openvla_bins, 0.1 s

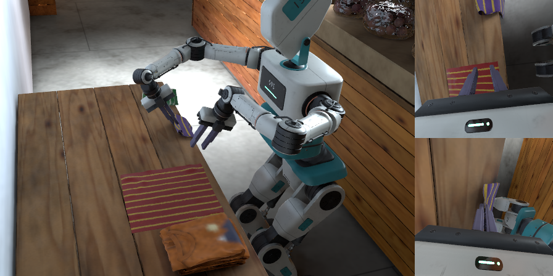R -138 -68 2023, 44 66 60, 84 -54 -2, 3. L -32 23 1754, -46 63 62, 87 18 46, 36. Base. Camera 1864, 6 -84 -53

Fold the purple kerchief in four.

123 130 127 129 129 126 6 128 128 128 128 128 128 72 128 128 128
